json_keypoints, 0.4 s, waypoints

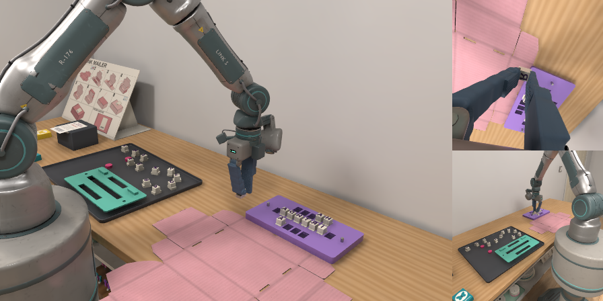R 557 -122 861, -1 1 -100, 97 26 -1, 15. Base. Camera -66 -869 1371, 55 74 -38, 81 -59 2
{"arm": {"points": [558.2, -123.0, 980.6, 539.9, -126.8, 860.8, 574.1, -117.7, 860.5]}, "base": [0.0, 0.0, 0.000]}

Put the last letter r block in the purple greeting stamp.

{"arm": {"points": [610.3, -219.4, 967.6, 599.1, -222.2, 847.7, 619.7, -216.9, 847.5]}, "base": [0.4, -0.6, 0.000]}
